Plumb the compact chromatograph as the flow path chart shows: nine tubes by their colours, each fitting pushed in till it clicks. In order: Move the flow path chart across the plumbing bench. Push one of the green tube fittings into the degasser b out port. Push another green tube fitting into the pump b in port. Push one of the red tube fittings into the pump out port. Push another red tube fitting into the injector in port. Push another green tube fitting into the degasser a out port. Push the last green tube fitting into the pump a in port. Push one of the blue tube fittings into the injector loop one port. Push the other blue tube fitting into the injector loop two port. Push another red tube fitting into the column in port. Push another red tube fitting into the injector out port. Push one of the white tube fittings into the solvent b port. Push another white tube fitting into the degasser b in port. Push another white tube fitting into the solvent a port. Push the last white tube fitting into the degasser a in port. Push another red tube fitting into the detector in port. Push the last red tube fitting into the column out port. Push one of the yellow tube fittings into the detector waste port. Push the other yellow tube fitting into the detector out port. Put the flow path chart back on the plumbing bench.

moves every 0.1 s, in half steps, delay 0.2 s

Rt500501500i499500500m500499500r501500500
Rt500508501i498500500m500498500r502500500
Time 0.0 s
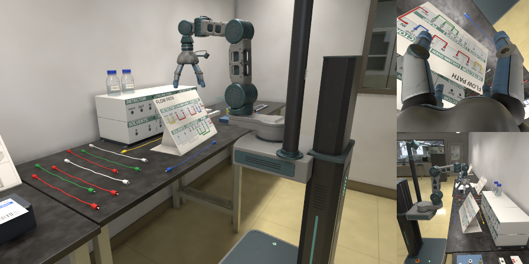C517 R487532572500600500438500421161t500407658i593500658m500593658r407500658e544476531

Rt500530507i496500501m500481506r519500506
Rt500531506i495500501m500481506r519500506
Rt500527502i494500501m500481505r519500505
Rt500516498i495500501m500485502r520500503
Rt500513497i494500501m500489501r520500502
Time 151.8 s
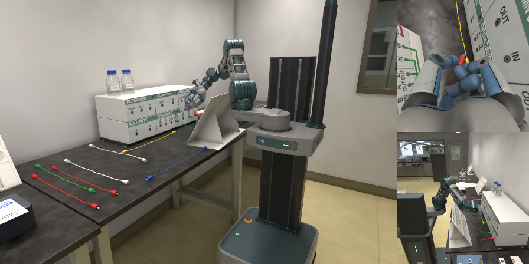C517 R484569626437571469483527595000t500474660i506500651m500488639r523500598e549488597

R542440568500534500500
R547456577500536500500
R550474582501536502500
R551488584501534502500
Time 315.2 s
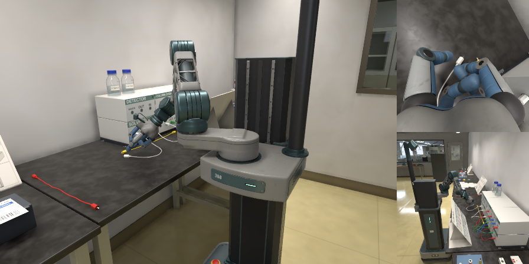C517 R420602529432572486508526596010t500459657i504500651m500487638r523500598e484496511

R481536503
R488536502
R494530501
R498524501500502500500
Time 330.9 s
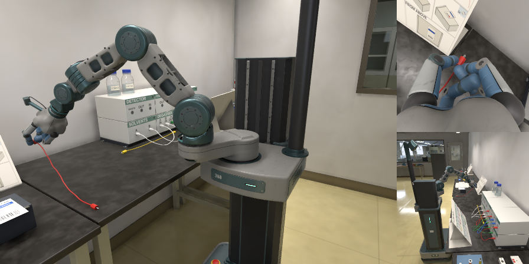C517 R353567468433571522555526580000t500474660i504500652m500487638r523500598e461487440

R533390494
R531390500499498498500
R530390509
R531396525
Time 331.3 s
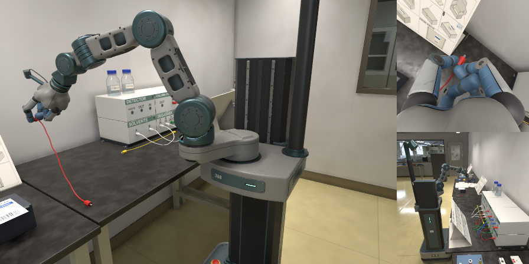C517 R360544466433571522555526580000t500474660i504500652m500487638r523500598e473480437

R538412548
R548434570501500497500
R556462586
R561490592
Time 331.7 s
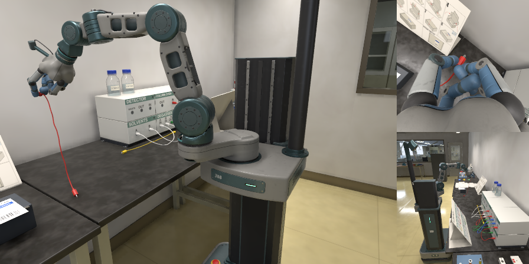C517 R367525473434572522554526580000t500474660i504500652m500487638r523500598e481478440

R563504596
R563508596
R563510596
R562510594
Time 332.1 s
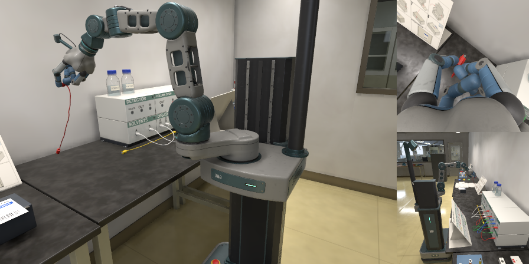C517 R380522492434572522554525580000t500474660i504500652m500487638r523500598e487476446

R562510594
R562510594
R563510596
R563510596
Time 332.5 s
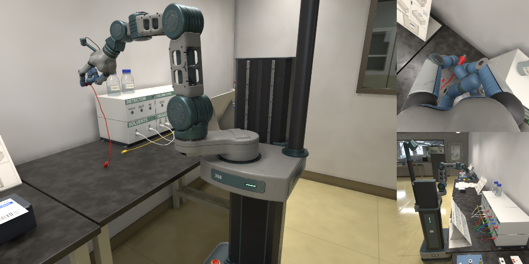C517 R393525512434572522554525580000t500474660i504500652m500487638r523500598e489476453

R562512594
R566512592
R571520585
R578528577
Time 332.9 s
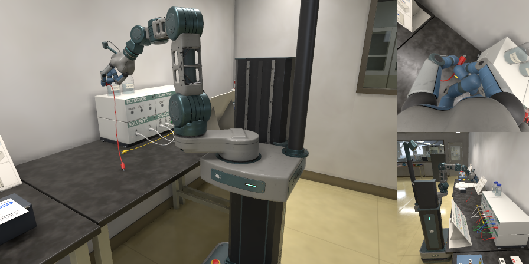C517 R405527532434572522554525580000t500474660i504500652m500487638r523500598e490476464

R584536562
R590544552
R592548542
R593550540
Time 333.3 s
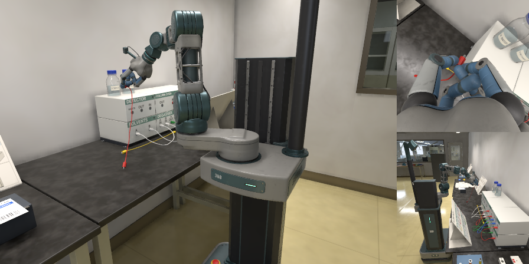C517 R422533547434572522554525580000t500474660i504500652m500487638r523500598e492476473

R592552538
R589554542
R578556550
R564556559
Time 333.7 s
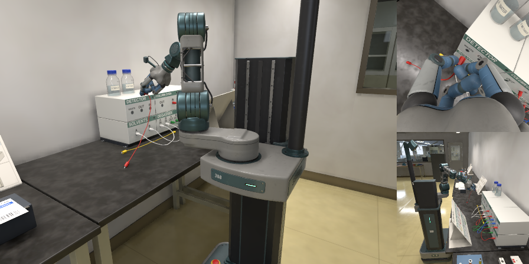C517 R441544556434572522554525580000t500474660i504500652m500487638r523500598e496477481

R544554567
R524552573
R507548575
R495544573
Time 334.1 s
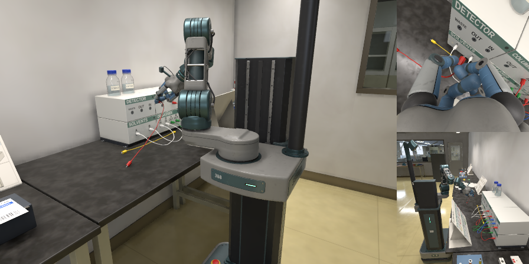C517 R453555569434572522554525580000t500474660i504500652m500487638r523500598e502481498

R479534563
R465528554
R459520546
R460514536
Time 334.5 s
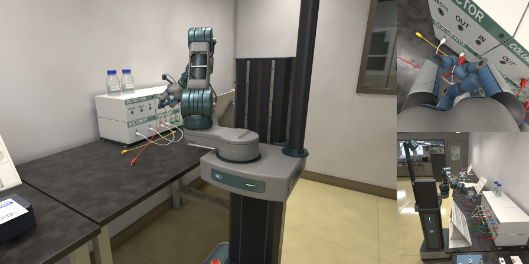C517 R451564584434572521554526580000t500474660i504500652m500487638r523500598e502487513

R474508520
R489502506
R498498501
hold
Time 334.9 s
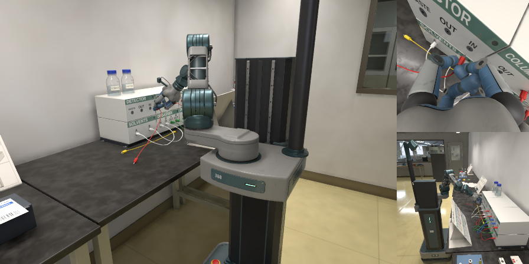C517 R444567590434572521554525580000t500474660i504500652m500487638r523500598e500490517

hold
hold
hold
R490498507498502501500
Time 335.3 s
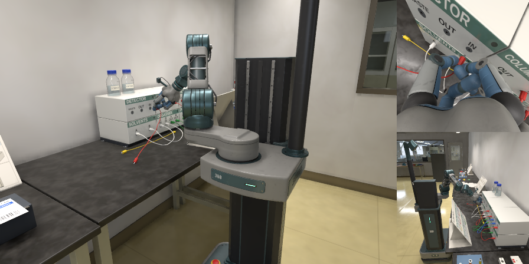C517 R444567590434572522554525580000t500474660i504500652m500487638r523500598e500490517

R482498514497504499500
R481500515
R485500510
R490498507
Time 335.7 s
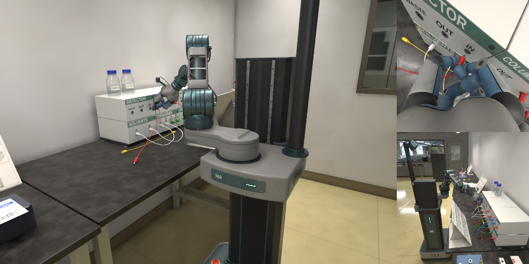C517 R442567592435573522556526579000t500474660i504500652m500487638r523500598e498491518

R493496508
hold
hold
R496500505
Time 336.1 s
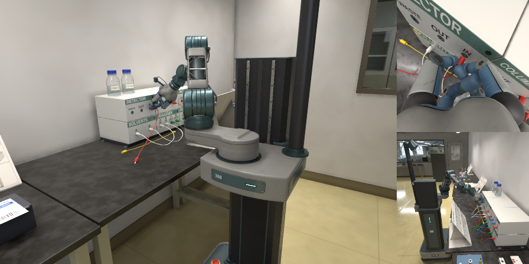C517 R440567593435573522556526579000t500474660i504500652m500487638r523500598e498492519

hold
hold
hold
hold
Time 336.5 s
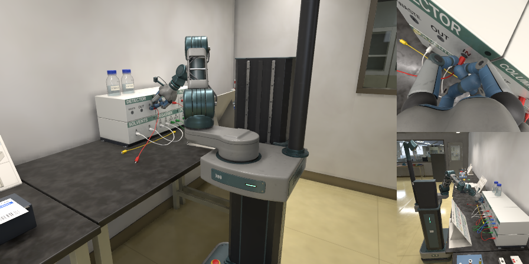C517 R440567593435573522556526579000t500474660i504500652m500487638r523500598e498492520

R494498505501504502500
R490498507501508502500
R489498510
R488498511
